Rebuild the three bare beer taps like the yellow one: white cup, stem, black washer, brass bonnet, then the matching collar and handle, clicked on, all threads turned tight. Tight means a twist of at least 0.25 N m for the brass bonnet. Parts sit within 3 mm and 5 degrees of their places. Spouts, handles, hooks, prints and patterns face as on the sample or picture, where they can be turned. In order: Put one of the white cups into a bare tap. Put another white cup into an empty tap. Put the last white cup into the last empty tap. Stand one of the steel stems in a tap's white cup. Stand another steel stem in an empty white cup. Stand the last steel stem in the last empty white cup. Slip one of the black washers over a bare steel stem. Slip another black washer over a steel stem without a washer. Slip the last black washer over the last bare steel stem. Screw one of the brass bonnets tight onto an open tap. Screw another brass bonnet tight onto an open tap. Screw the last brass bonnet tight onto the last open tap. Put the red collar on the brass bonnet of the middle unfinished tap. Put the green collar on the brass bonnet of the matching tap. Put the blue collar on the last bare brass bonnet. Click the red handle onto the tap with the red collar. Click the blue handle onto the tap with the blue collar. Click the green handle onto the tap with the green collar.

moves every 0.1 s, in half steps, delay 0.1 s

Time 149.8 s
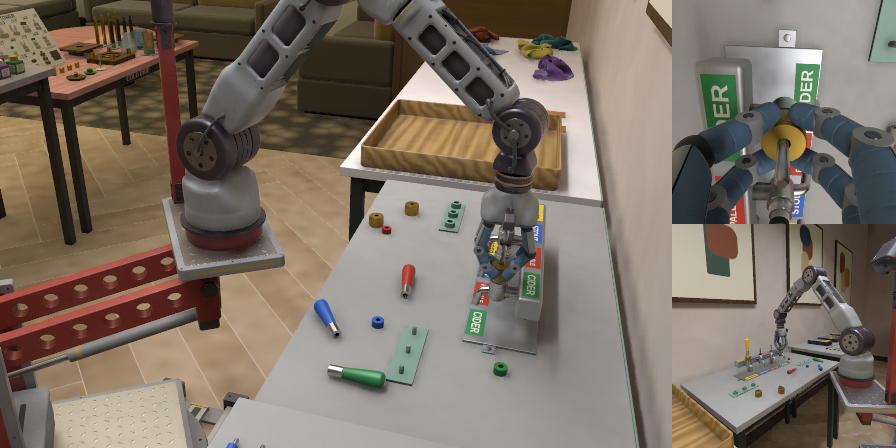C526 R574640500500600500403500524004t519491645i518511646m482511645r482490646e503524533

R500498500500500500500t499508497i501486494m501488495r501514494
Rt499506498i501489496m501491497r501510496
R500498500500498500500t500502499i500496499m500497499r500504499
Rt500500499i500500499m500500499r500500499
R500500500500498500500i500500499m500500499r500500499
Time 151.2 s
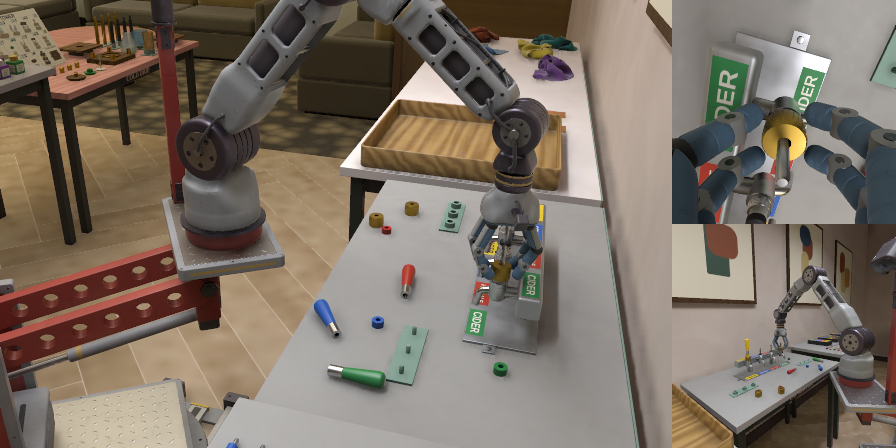C526 R574640500500600500401500490030t519477647i518523646m482524646r482476646e503524533

R500500500500390500500i500498500m500498500r500502500
R500500500500390500500
R500500500498388501500
R500500500498388501500
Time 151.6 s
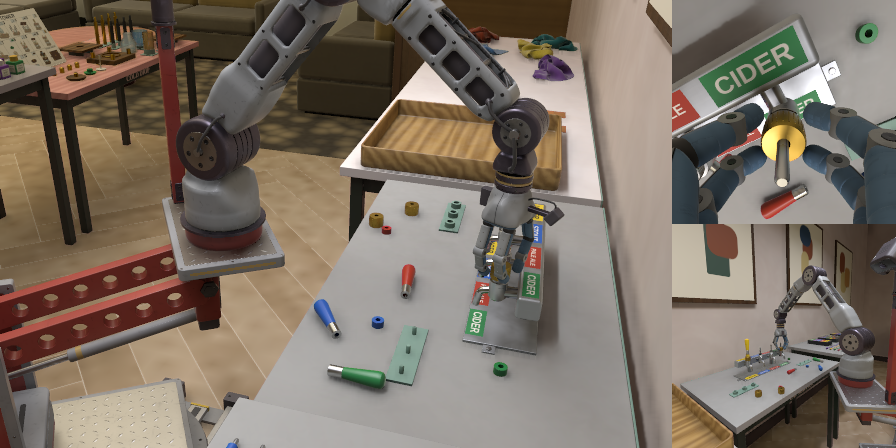C526 R574640499500600500441500420028t519478647i518522646m482522647r482478647e503524533

R500500500500390500500
R500500500500390500500
R500500500500390500500
R500500500498390501500
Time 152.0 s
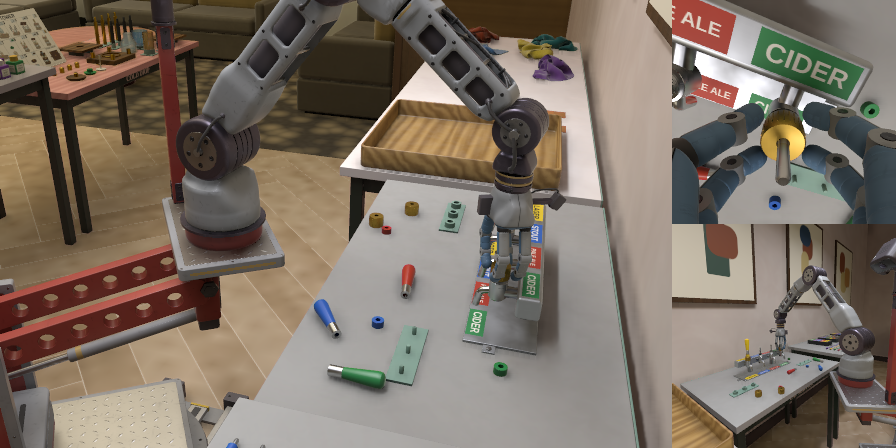C526 R574640499500600500530500405027t519478647i518522647m482522646r482478647e503524533

R500500500498388501500
R500500500501388502500
R500500500501390502500
R500500500500390500500
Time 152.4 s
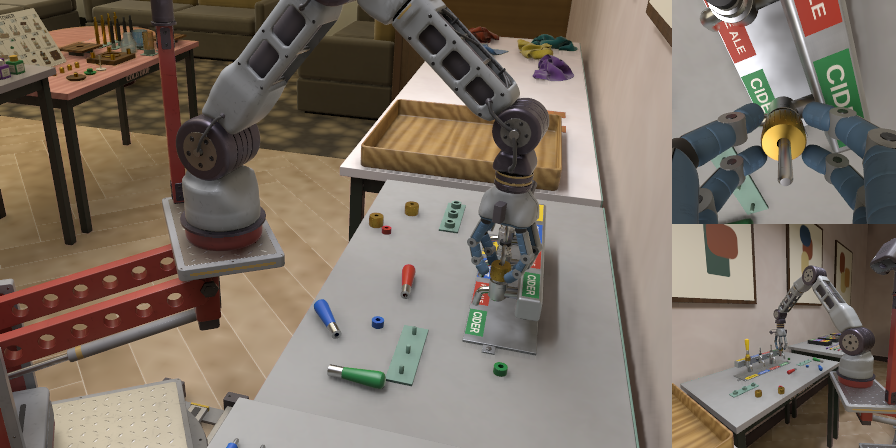C526 R574640499500600500591500459027t519478647i518522647m482522646r482478647e503524533

R500500500500390500500
R500500500498390501500
R500500500498388501500
R500500500500388500500
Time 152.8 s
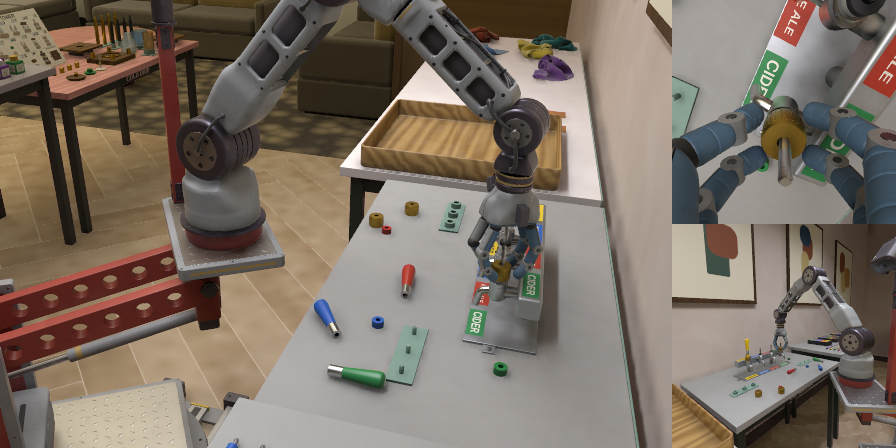C526 R574640499500600500592500540027t519478647i518522647m482522646r482478647e503524533

R500500500500390500500
R500500500500390500500
R500500500498390501500
R500500500498390501500
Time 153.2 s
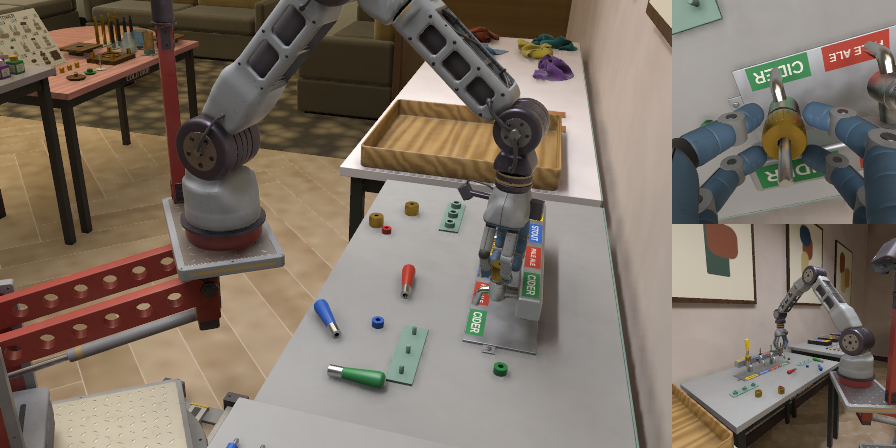C526 R574640499500600500532500595027t519478647i518522647m482522646r482478647e503524533

R501500502500388500500
R500500500500388500500
R500500500498390501500
R500500500498398501500
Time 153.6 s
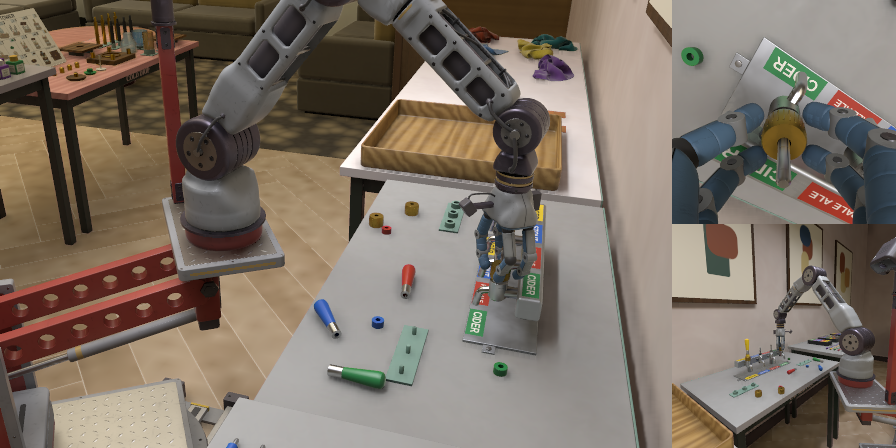C526 R574640499500600500451500587027t519478647i518522647m482522646r482478647e503524533

R500500500500436500500
R500500500500476500500
hold
hold
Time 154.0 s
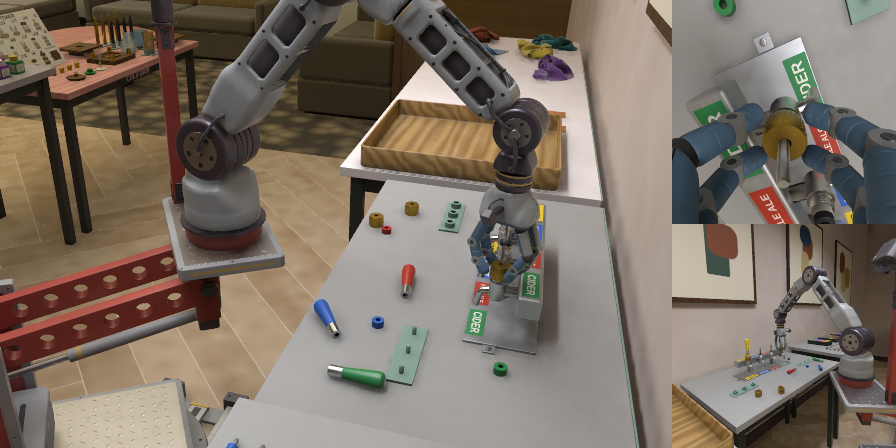C526 R574640499500600500421500561027t519478647i518522647m482522646r482478647e503524533

R500500500500502500500t500502500i500498500m500498500r500502500
R500500500500504500500t500505500i500495500m500495500r500505500
Rr500505500
Rt500505500i500495500m500495500r500505500
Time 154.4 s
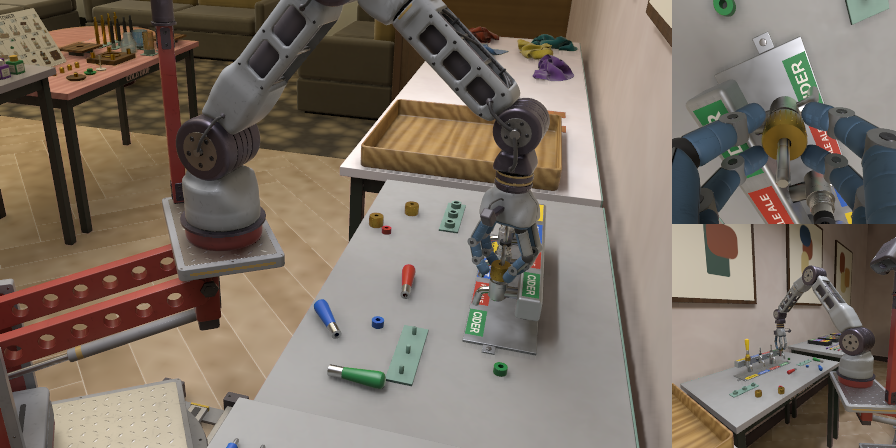C526 R574640500500600500422500562022t519481647i518519647m482519647r482481647e503524533

Rt500505500i500495500m500495500r500506500
Rt500505500i500495500m500495500r500505500
Rt500505500i500495500m500495500r500506500
R500500500500508500500t500503499i500496499m500496499r500504499
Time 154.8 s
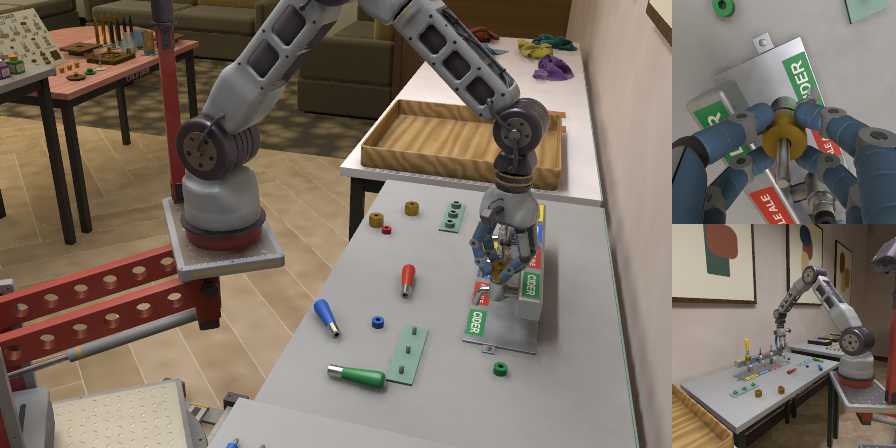C526 R574640499500600500422500562013t519486647i518515647m482515647r482486647e503524533

R500500500500546500500t500508497i500488495m500488495r500512495
R500500500500586500500t500510495i500484493m500484493r500515493
R500500500502604499500m500486493r500514493
R500500500502608499500t499511495i500484493m500484493r500517492
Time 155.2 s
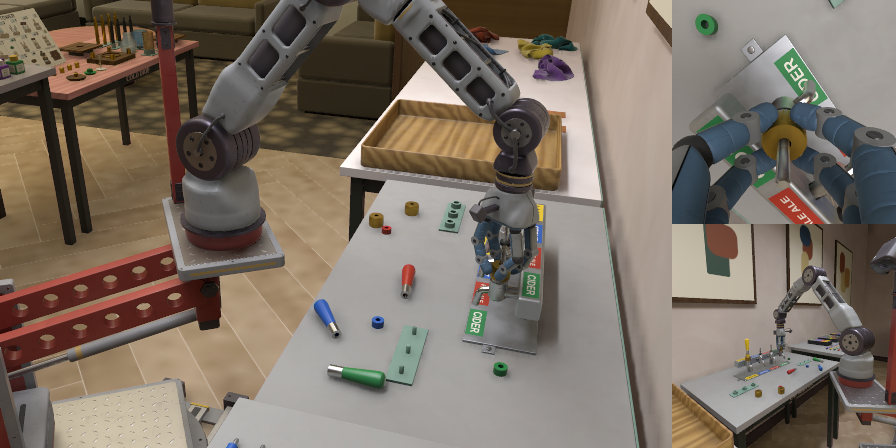C526 R574640500500600500447500585007t519489646i518512646m482512646r482489646e503524533

R500498500500610500500t499512495i500482492m500483493r500519492
R500498500500612500500t499513494i500480490m500481491r500520490
R500498500500612500500i500479490m500480491r500521490
R500498500502612499500
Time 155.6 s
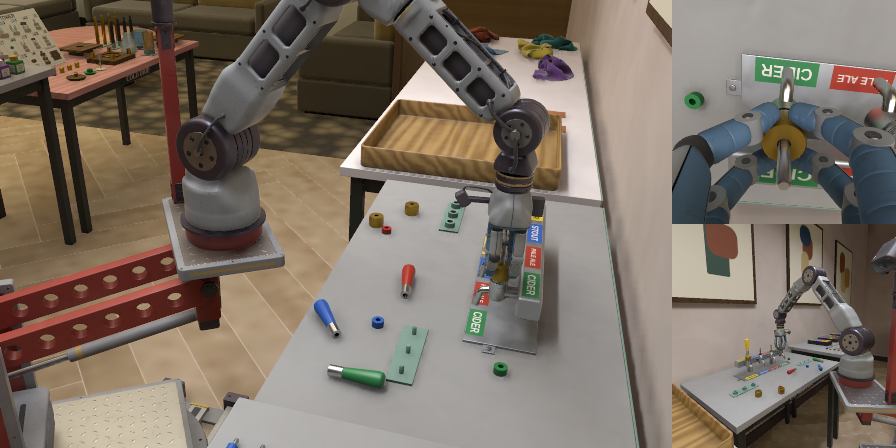C526 R574641499500600500537500593005t519490645i518511646m482510646r482490646e504524533

R500498500501610498500
R500498500500610500500
R500498500500612500500
R500498500500612500500
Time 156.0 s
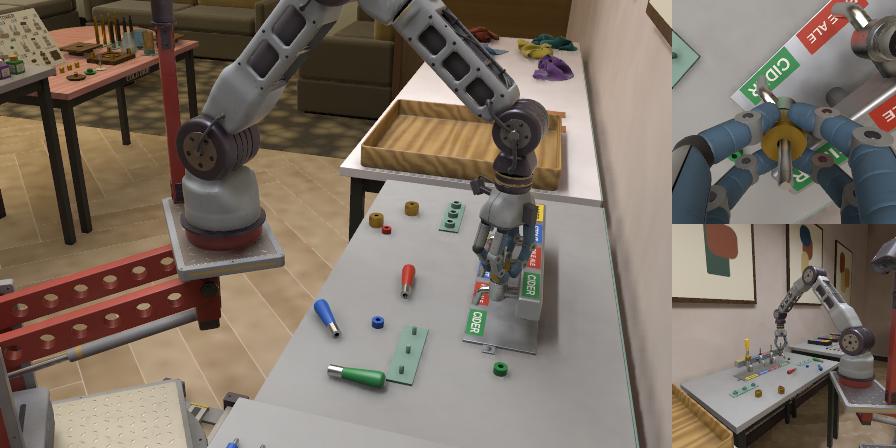C526 R574641500500600500594500535004t519490645i518511646m482510646r482490646e503524533

R500498500502610499500
R500498500502610499500
R500498500500612500500
R500498500500612500500
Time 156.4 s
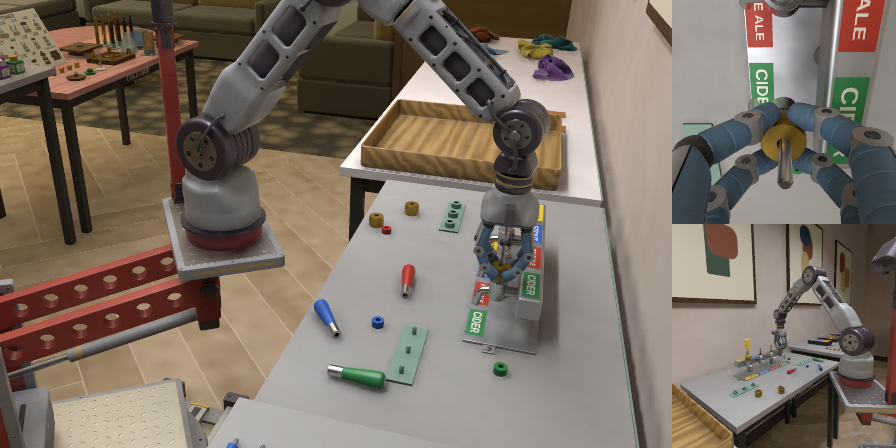C526 R574641499500600500593500464004t519490645i518511646m482510646r482490646e504524533

R500498500499610498500
R500498500499610498500
R500498500502612499500
R500498500502612499500
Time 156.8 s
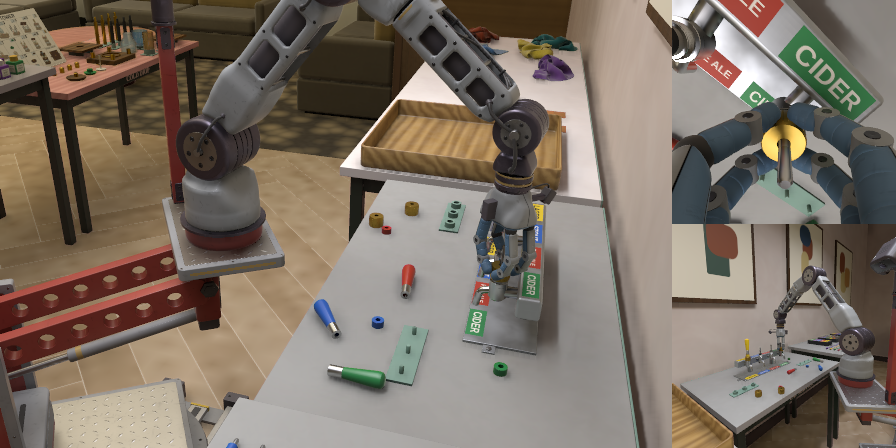C526 R574641499500600500535500407004t519490645i518511646m482510646r482490646e503524533

R500498500500610500500
R500498500500610500500
R500498500499612498500
R500498500499612498500
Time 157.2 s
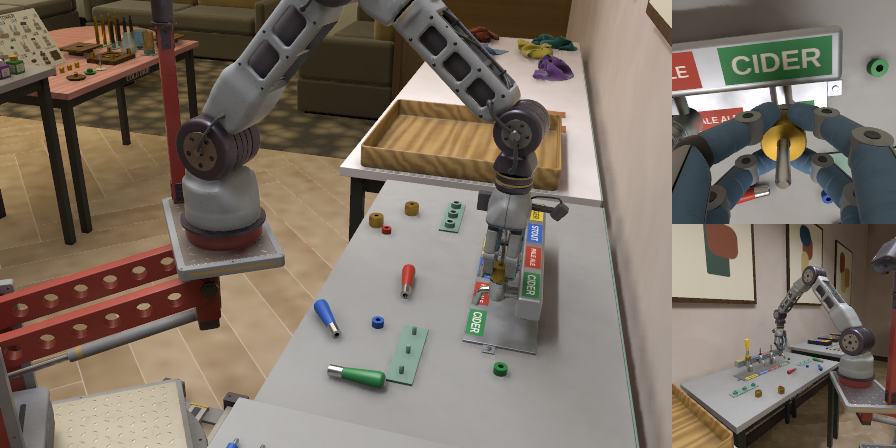C526 R574641499500600500445500416004t519490645i518511646m482510646r482490646e503524533

R502498499500610500500
R502498499500610500500
R502498499499610498500
R500498500499604498500
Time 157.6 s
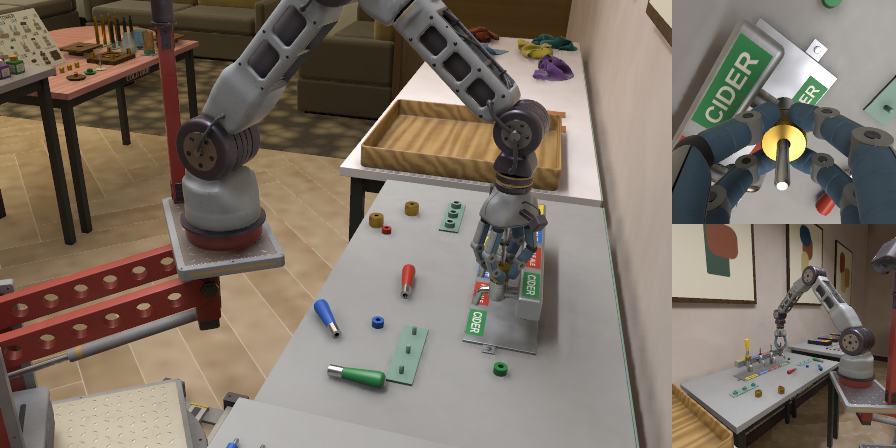C526 R574641500500600500401500485004t519491645i518511646m482510646r482490646e504524533

R500498500500566500500
hold
Rt498510496i501483492m501484493r501518492
Rt498508497i501486494m501488495r501515494
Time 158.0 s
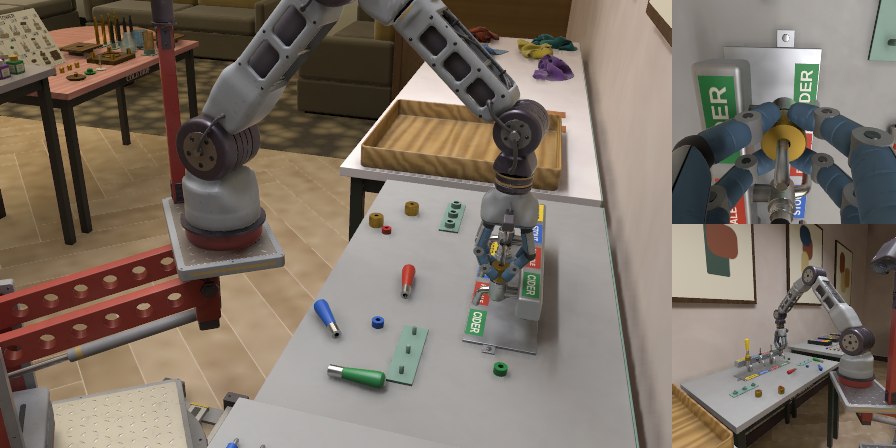C526 R574641500500600500403500524005t519490646i518511646m482510646r482490646e504524533

Ri501486493m501488494r501515493
Ri501486494m501487494r501516493
Rt499509496i501486494m501487494r501516493
R502498499
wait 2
Rt499507497i501488495m501489496r501512495
R499498498500498500500t500502499i500496498m500496498r500504498
Rt500499500i500501500m500501500r500499500
hold
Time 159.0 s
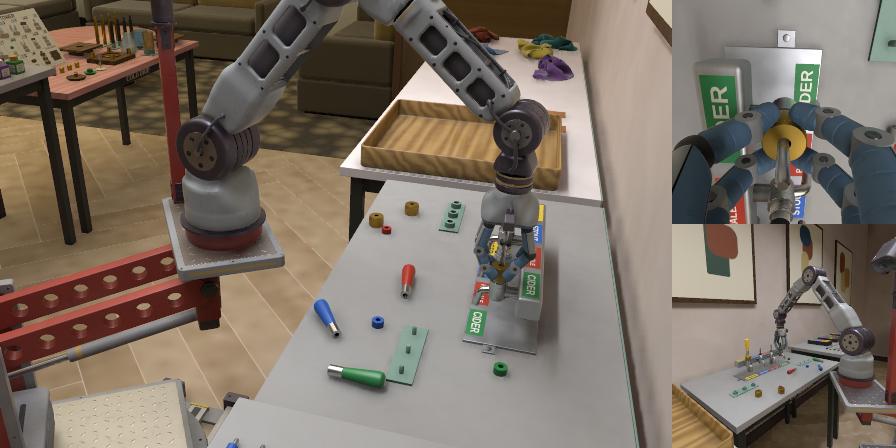C526 R574641500500600500403500523008t520489646i518513647m482512646r482488647e504524533

Rt500499500
Rt500499500i500500499m500501500r500499500
Rt500497500i500503500m500503500r500497500
R500500500500492500500t499492500i500507500m500507500r500492500
R500500500500456500500t499488500i500510500m500511500r500489500
R500500500500416500500t499492500m500511499r500490499
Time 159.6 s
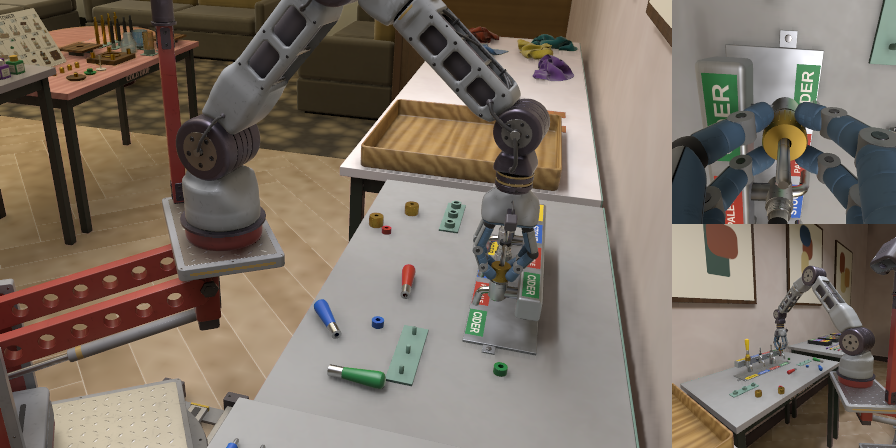C526 R574641499500600500400500509022t519481646i518519647m482519646r482482647e504524533

R500500500500396500500i500504500m500505500r500496500
R500500500500392500500i500501500m500500501
R500500500500390500500t500501500i500499500m500498500
R500500500498390501500m500498500r500501500
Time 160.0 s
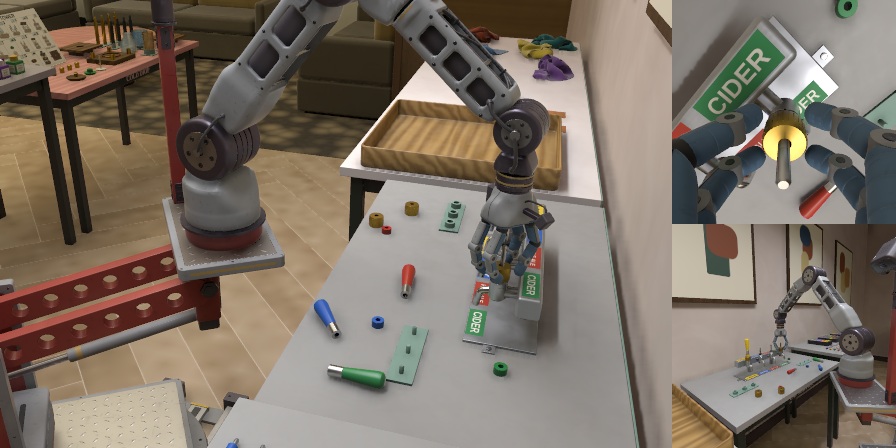C526 R574640499500600500418500443030t518477646i518523647m482524647r482477647e503524533

R500500500498390501500r500501500
R500500500500390500500i500499500m500499500
R500500500500390500500
R500500500500390500500
